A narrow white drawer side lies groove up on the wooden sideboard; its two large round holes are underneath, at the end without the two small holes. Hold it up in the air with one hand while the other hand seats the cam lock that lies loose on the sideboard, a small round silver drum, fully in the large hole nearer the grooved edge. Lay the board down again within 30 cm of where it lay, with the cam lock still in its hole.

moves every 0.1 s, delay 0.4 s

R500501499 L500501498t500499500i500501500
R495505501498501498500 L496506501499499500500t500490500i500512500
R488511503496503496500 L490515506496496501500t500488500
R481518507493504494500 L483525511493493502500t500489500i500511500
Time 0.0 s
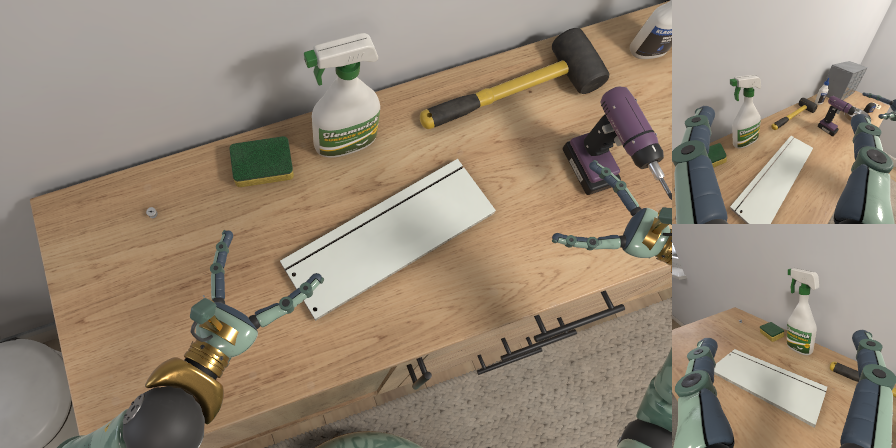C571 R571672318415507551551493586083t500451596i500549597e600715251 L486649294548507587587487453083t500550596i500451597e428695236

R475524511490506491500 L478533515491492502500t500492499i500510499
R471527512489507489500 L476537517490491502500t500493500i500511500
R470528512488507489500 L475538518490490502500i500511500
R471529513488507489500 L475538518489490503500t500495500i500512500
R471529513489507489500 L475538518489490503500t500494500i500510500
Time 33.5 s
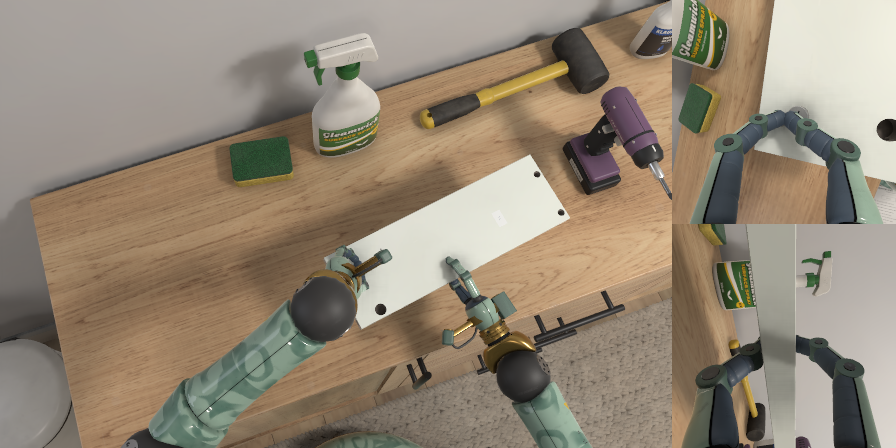C571 R540711311448490585505400492008t500488596i500507594e588709217 L508702309522582553550537422000t500505595i500497596e454689247

Rt500532474i500464457 L499503499
hold
hold
hold
L500503499500500499500
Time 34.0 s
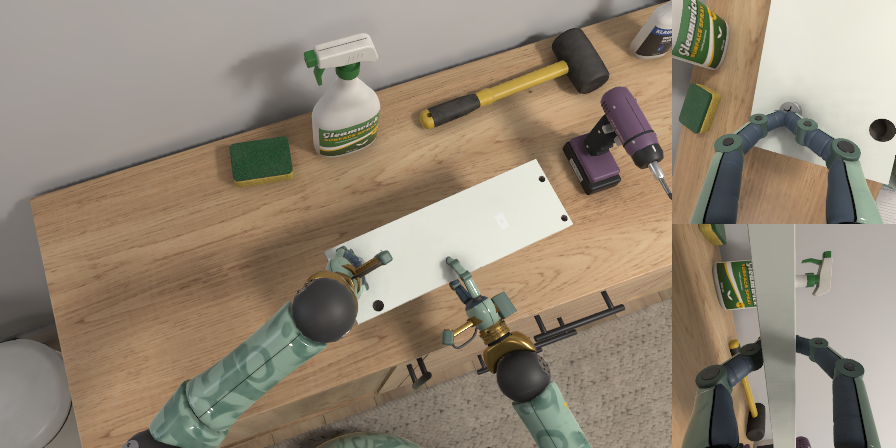C571 R540711311448491585505400492008t500488596i500507594e588709217 L508703309522582553550538422000t500505595i500497596e454690246

L499505500
R500500499500500502500 L499505500
R500500499500500505500 L499504499
R500501499500500508500 L500504498
R499501499500500511500t500531476 L500504499
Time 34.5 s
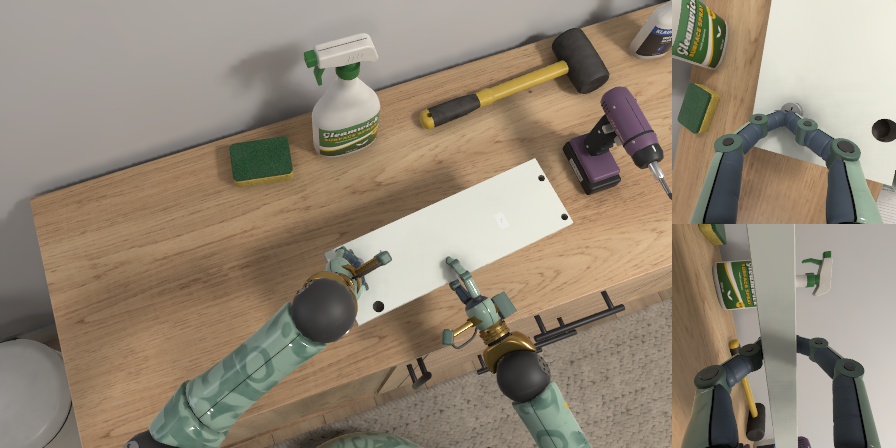C571 R540711311448491585505400492008t500488595i500507594e588709217 L508704309523582553550537422000t500505595i500497596e454690246

R499501499499499513500 L499504499
R499500499499499514500t500529479i500463453 L499504499i500505498
R500500499500500514500t500528481i500462450 L500504499
R500500499500500513500t500526483 L500504499t500499499
R499500500499500512500 L499505499
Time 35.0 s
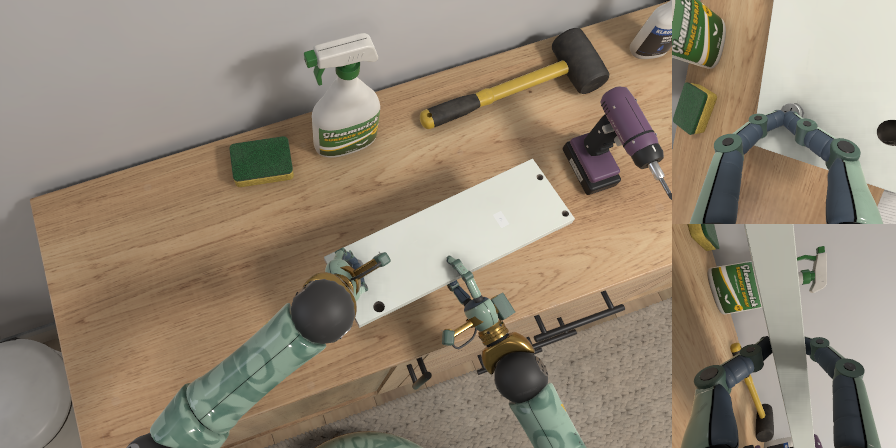C571 R540712311450485585518402493008t500491594i500510596e584711216 L508706309523582553550537422000t500504595i500496596e454691245

R499500500499500511500 L499506499
R499499499500500510500t500528481i500462449 L499505499
R499499499500499509500 L499505499
R499500499500499508500 Lt500497499i500510495
R500500500500500507500 L500504499t500498499
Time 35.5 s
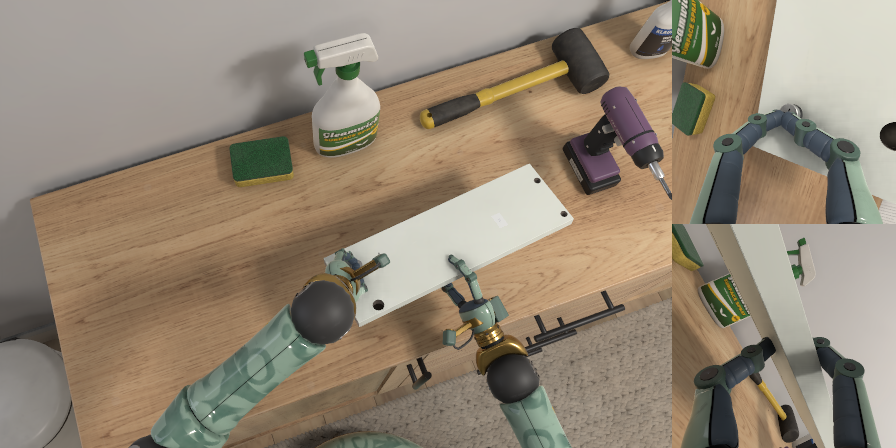C571 R540712311454476585540408496009t500490594i500510597e580712216 L508707309523581553550537422000t500503594i500496597e454691245

R500499500
Lt500502501i500505498
hold
Lt500498499i500510494
Ri500463448 Lt500497499i500511494
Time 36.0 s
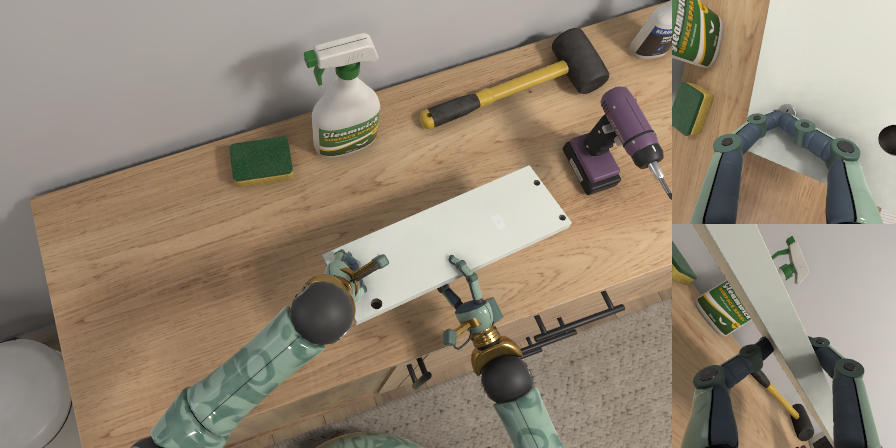C571 R540712311456472585550413497010t500489594i500510597e578713216 L508708310523581553550537422000t500502593i500496597e454692245

L499503499t500496499i500512494
Lt500496500
R499499499501500505500 L498504499t500504504i500502501
R498498499500500508500 L498505499t500503503
R499498500500500508500 L499505500i500502500
R499499500500500507500 L499505500t500501501i500510495
R499499500500500507500 Lt500498500i500515492
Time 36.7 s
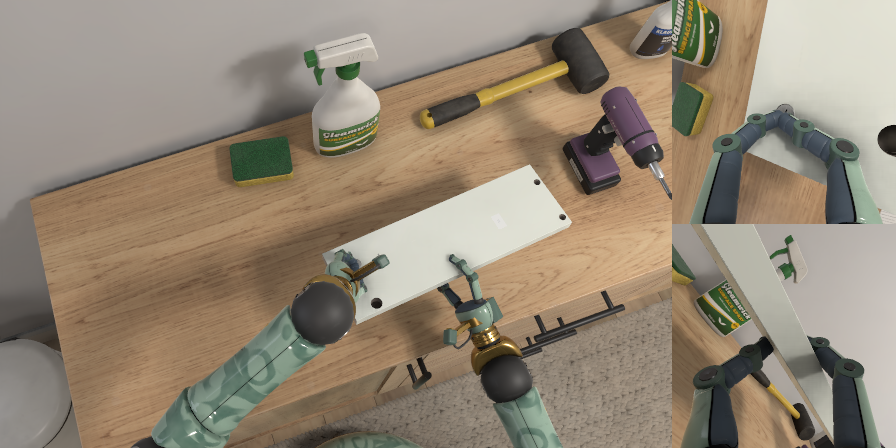C571 R540712311456471585551414497011t500489594i500510597e578713216 L508708310523581553550537422000t500501593i500495597e454692245

R499499499501500506500t500532480i500463447 L500504499i500516492
R499499499501500505500 L500504499
L500504499499500500500
hold
hold
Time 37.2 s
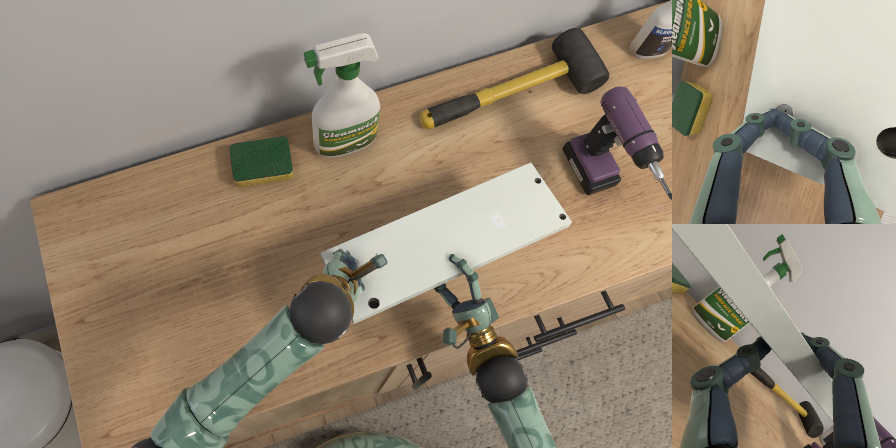C571 R540712311459468585558418497012t500487595i500510597e576713216 L507709310523581554550537422000t500499593i500494598e454692244

R499498500500499498500 L501504499t500501500i500513493
R500498500500499493500 L502504499t500506502i500505497
R500499500500500490500 L502503499t500512503i500496499
R499499499499500488500 L502502499t500514503i500493499
R500499499499500486500 L501501498t500515504
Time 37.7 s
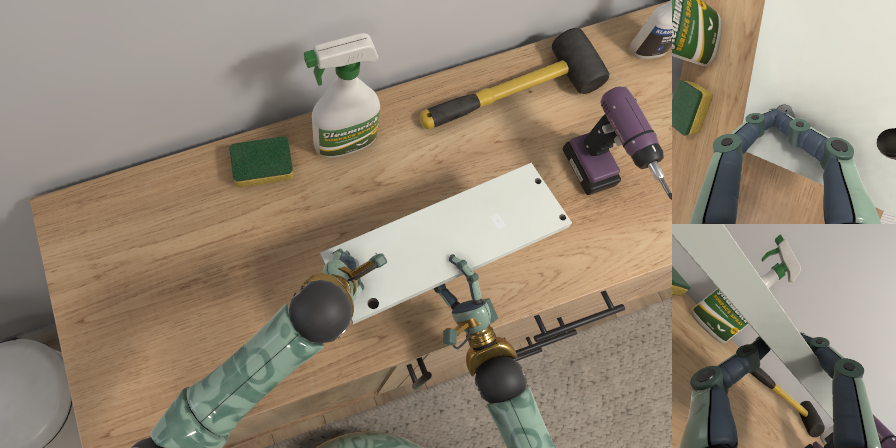C571 R540712311458469585556417498012t500487595i500510597e577713216 L507709310523582553551537422000t500499593i500494598e454692245

R500499499499500485500 L500500498t500514503
R500499500499500485500 L500500498500500501500t500512502
R500500500499500485500 L500500498t500509501
R500500499499500485500t500533478i500466451 L500500498t500505501
R500499499499500485500t500535476i500467455 L500499498500500499500
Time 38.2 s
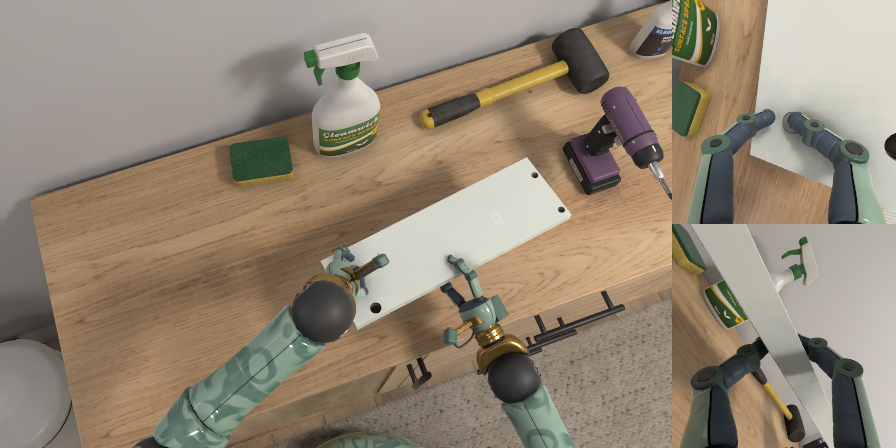C571 R540711311451483585533405500010t500487595i500508596e584711216 L508709310523582553550536422013t500512596i500488596e454692245

R500499499500500488500t500536474i500467456 L500493498497500498500t500500501e498491507
R499500499500499491500 L499488498494500496500t500497500
L495485497491500493500t500495499
R500500499 L491484494488500490500
Ri500467458 L488484492486500489500t500497499
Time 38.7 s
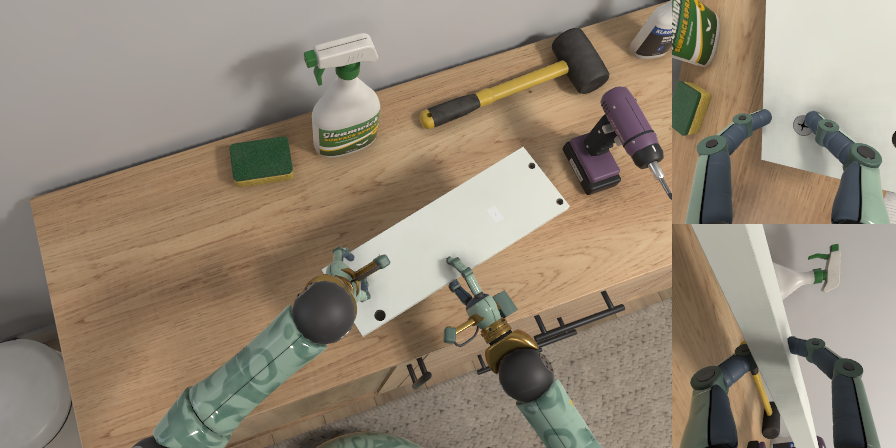C571 R540711311448499585506400502009t500485596i500505593e592707219 L508707309523583551551535421021t500519597i500487597e454691246

L488486492486500490500
L491490494490500492500t500499500
L494494496494500495500
L497497497497500497500
hold
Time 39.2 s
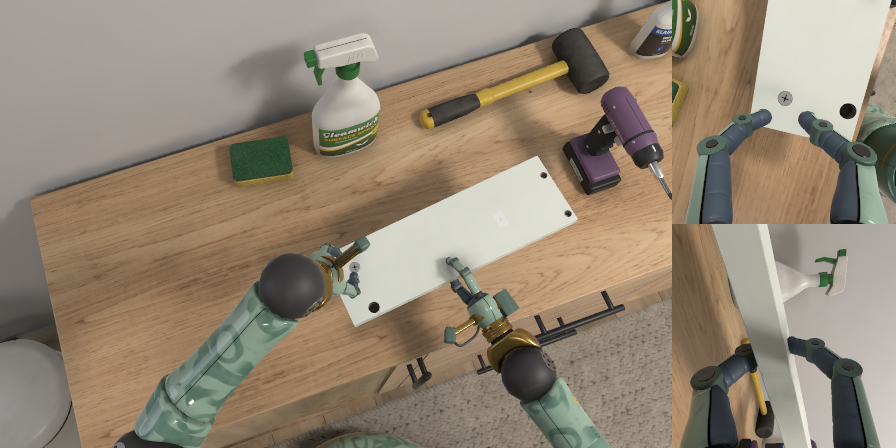C571 R540711311447501585502400503009t500485596i500505593e594706220 L504699306537587532554507416016t500514596i500487597e451687247

hold
hold
R498506492500501500500t500536473i500467459 L490500496500496501500t500512500i500488500
R497512483500502501500 L479499492500492501500
R495517474500502501500 L469497488500488500500i500489500
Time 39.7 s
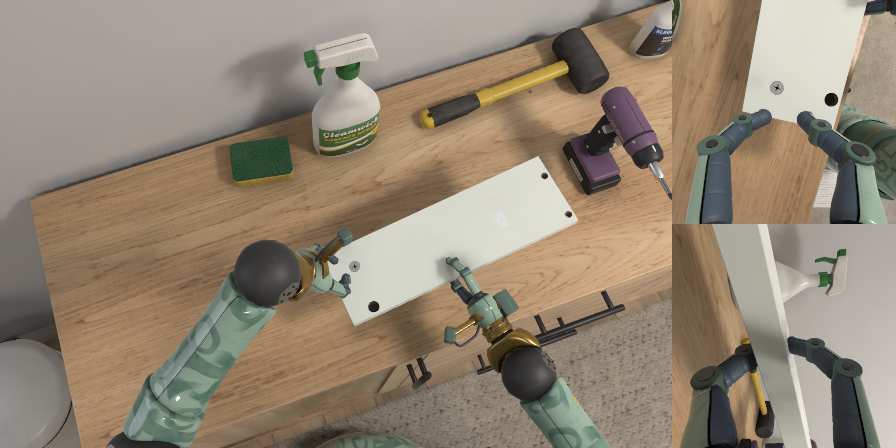C571 R540711311448501585502400503009t500485596i500505593e594706220 L503697305542587527554500416016t500514596i500487597e450687247

R494522469500502502500 L463496486499485500500
R495524467500503502500 L460496486499484501500
R495524467500503502500i500467460 L460496486500484501500
R494525467500503502500 L460496486500484501500
R495524469500502502500 L460495486499484501500
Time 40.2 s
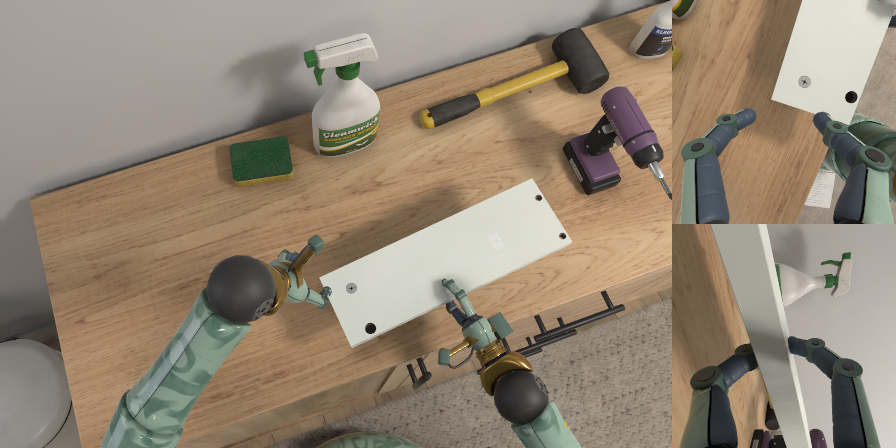C571 R538718302450501587504400504009t500485596i500505593e587708208 L491695301536587533568499426039t500525596i500476597e443688240

R497521476500502502500 L460496486499484501500
R498518484 L463496487500485501500
R499517492 L472497490500489500500
R501518496i500467462 L483498494500493500500
R502516498 L493500497
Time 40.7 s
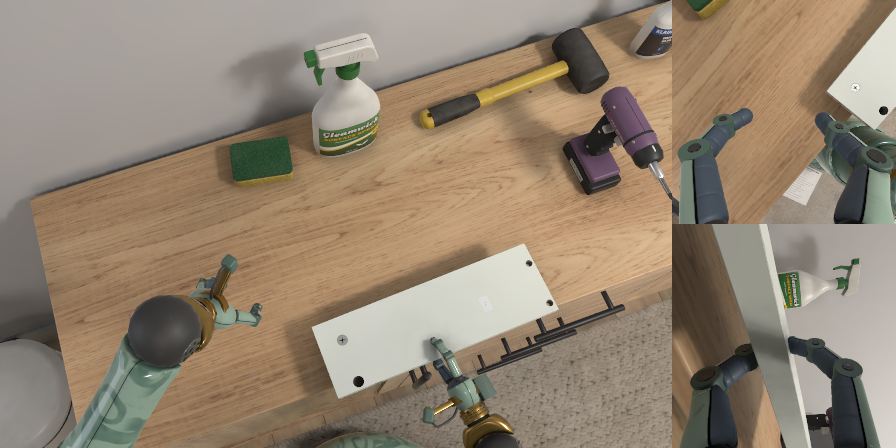C571 R536730285455500589508400504009t500485596i500505593e574706193 L468693294523588541587500450040t500526596i500475597e431686228

R501514499
R501511499
R501509499 L501501499
R501507499
R501505499
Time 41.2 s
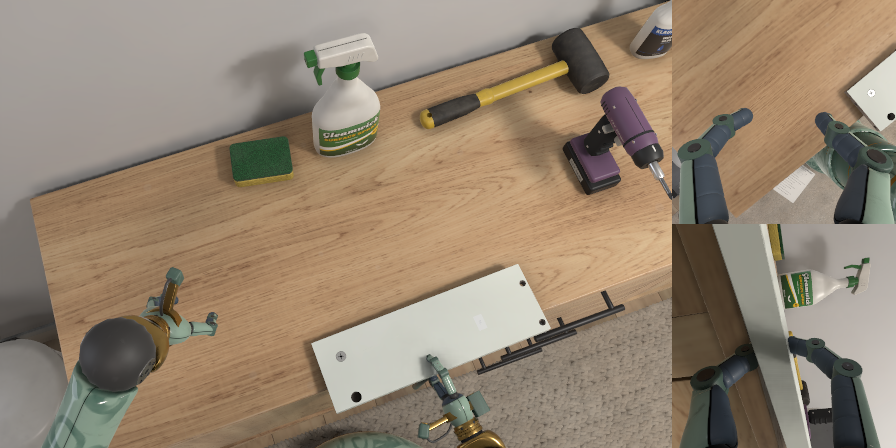C571 R535739283455500589508400504009t500485596i500505593e570707194 L459691292518588543592500461040t500526596i500475597e428685223

hold
hold
hold
hold
L502500500
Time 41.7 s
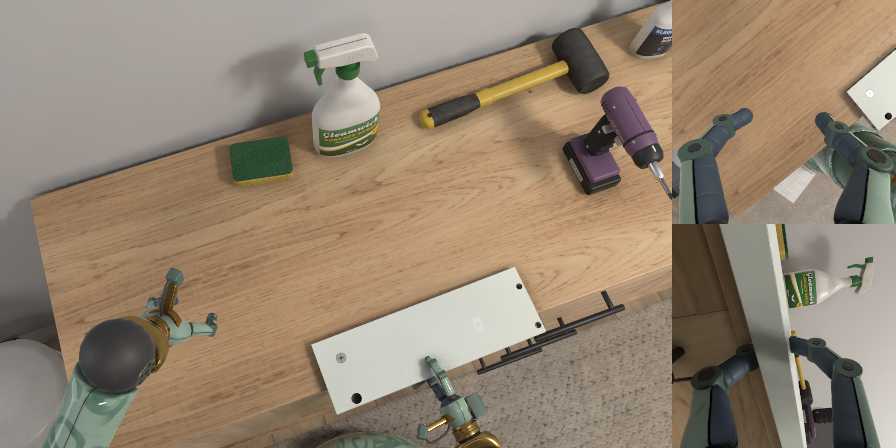C571 R535741283455499589508400503009t500486596i500506594e570707195 L459692292518588543592500461040t500526596i500475597e428685223

hold
hold
hold
R501501499500500500500
hold
Rt500535472i500466463
L501501499
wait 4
Rt500528483i500472477
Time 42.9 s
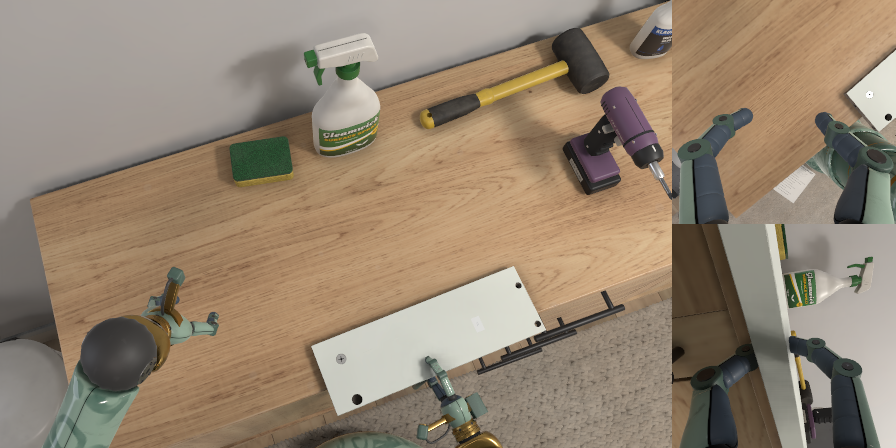C571 R535741283455499589509400504009t500486596i500505594e570707195 L459691292518588543592500461040t500526596i500475597e428685223

Rt500509497i500490495
Rt500499500i500501500
Rt500496500i500503500
Rt500495500i500506501
Rt500491500i500514502
Rt500493500
Rt500497500
Ri500505501
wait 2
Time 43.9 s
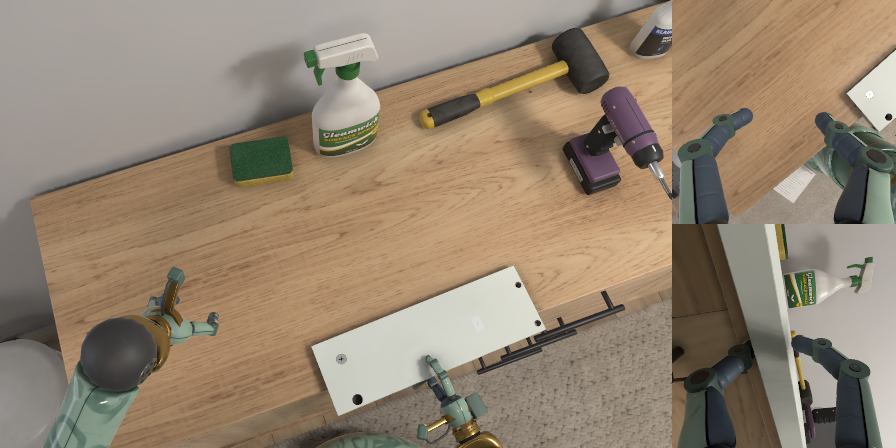C571 R535741283455499589508400503025t500478596i500514596e570707194 L459691292518588543592500461040t500526596i500475597e428685223

Ri500501500
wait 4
R501502498
R504503494
R508504490499500499500
R512503485
R514501482500500500500
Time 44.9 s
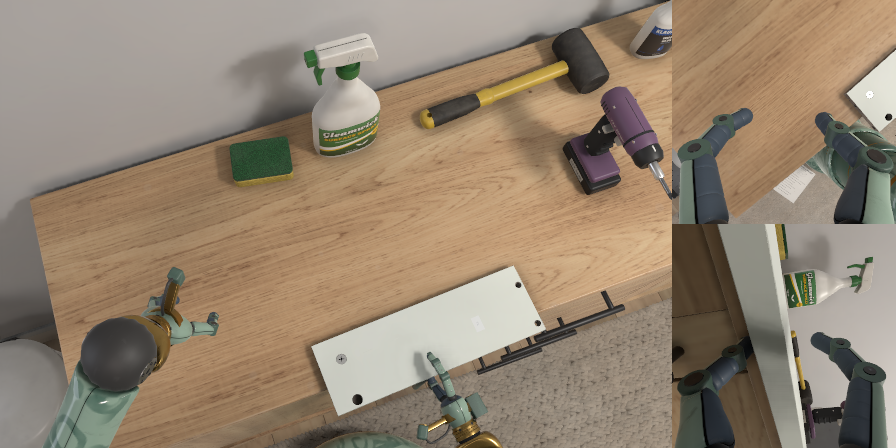C571 R535741283455499589508400503035t500477596i500522597e570707194 L459691292518588543592500461040t500526596i500475597e428685223

R511496485
R506492491
R503491497
R501493501
R498497507498500499500
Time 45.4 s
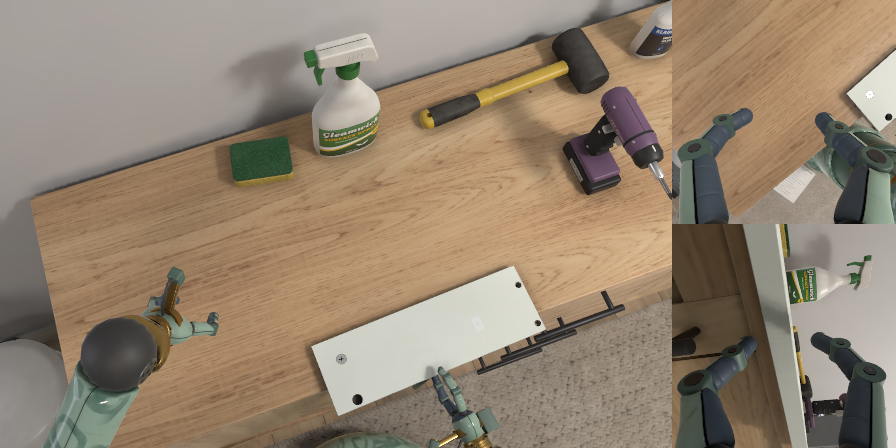C571 R540741276455500589508400504035t500477596i500522597e573703189 L459691292518588543592500461040t500526596i500475597e428685223

R496500513496500498500
R493501520495500497500
R492501523494500497500
R494501519495500498500
R498500510497500499500t500500501
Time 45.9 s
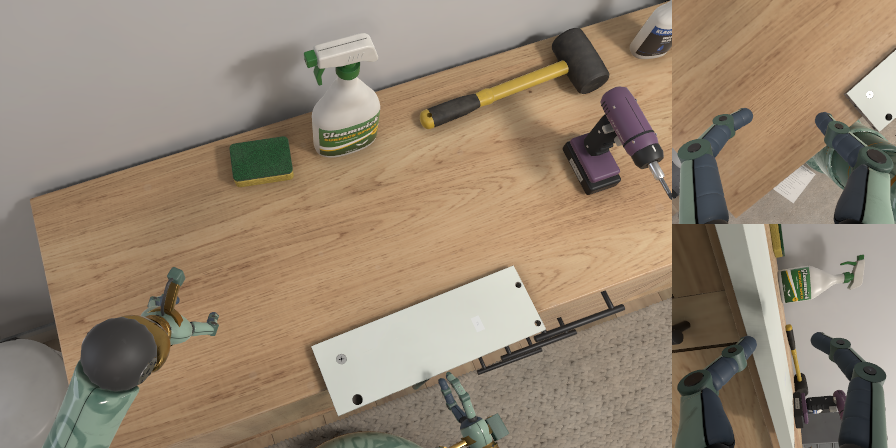C571 R541737277455503589507400506035t500477596i500522597e575703189 L459691292518588543592500461040t500526596i500475597e428685223

R505498498
R514494492t500501501
R524489493500497500500
R531485498500493500500
R534483504500492500500t500500499
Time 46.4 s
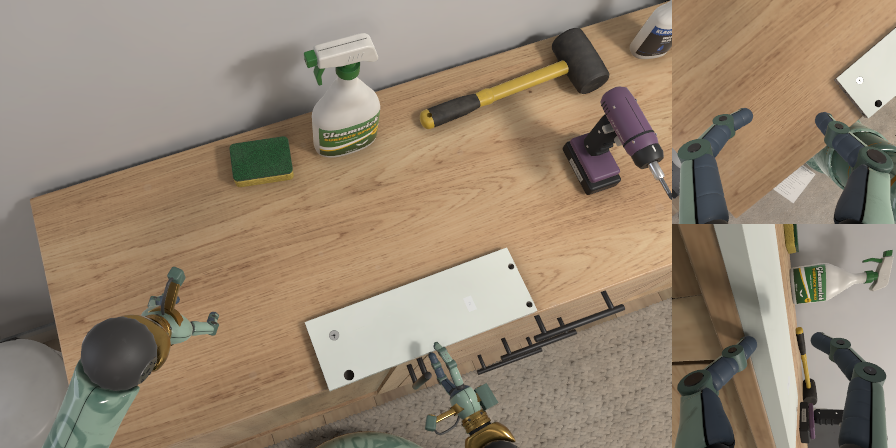C571 R538736285455512589503401514035t500477596i500522597e577705194 L459692292518588543592500461040t500526596i500475597e428685223

R532484506500492500500
R523488505500494500500
R514493503500496500500
R507497501
hold
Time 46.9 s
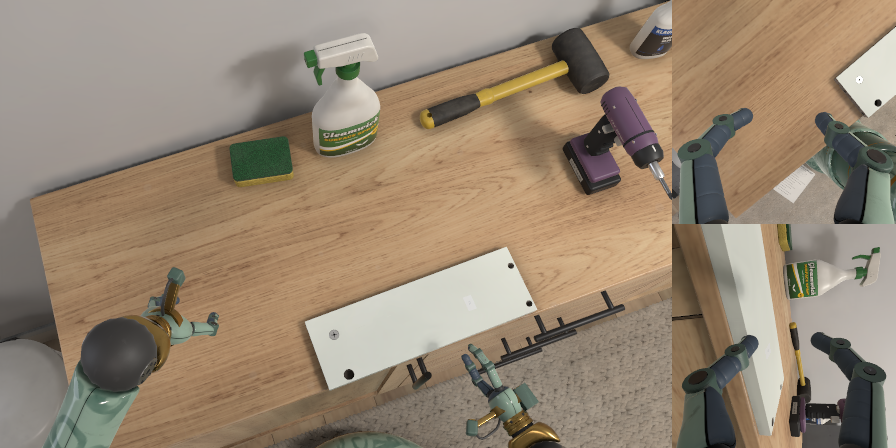C571 R552729284447512584501401515034t500478597i500522597e597696196 L460691292518588543592500461040t500526596i500475597e428685223

hold
hold
hold
hold
hold
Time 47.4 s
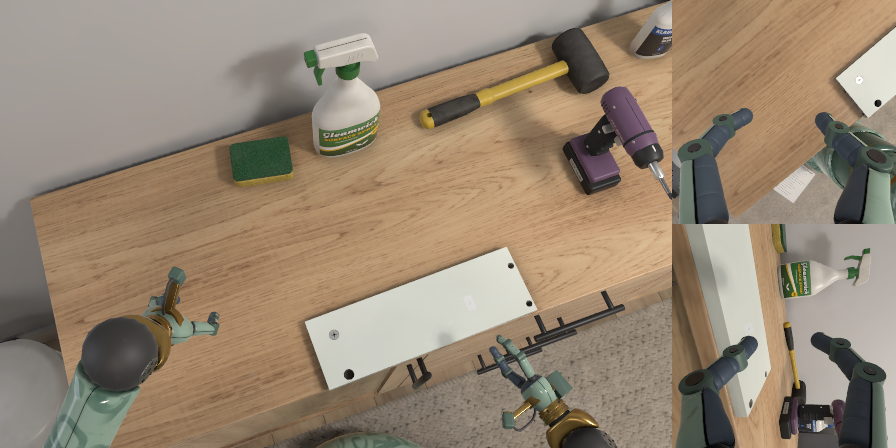C571 R558726286443513581500401515034t500478596i500522597e602693199 L460691292518588543592500461040t500526596i500475597e428685223

hold
hold
hold
hold
hold
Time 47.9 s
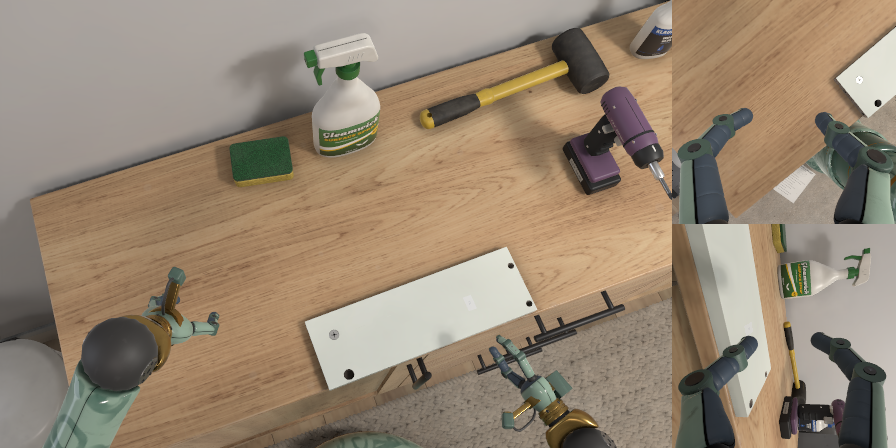C571 R558726286443513581500401515034t500478596i500522597e602693199 L460691292518588543592500461040t500526596i500475597e428685223

hold
hold
hold
hold
hold
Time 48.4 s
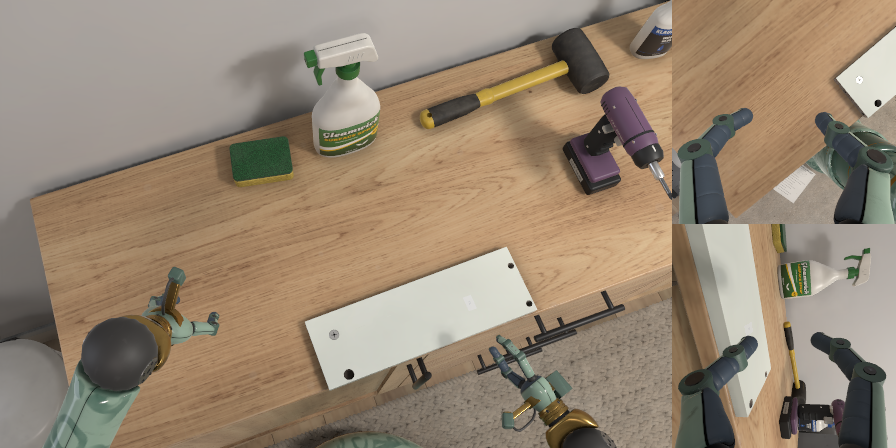C571 R558726286443513581500401515034t500478596i500522597e602693199 L460691292518588543592500461040t500526596i500475597e428685223

done
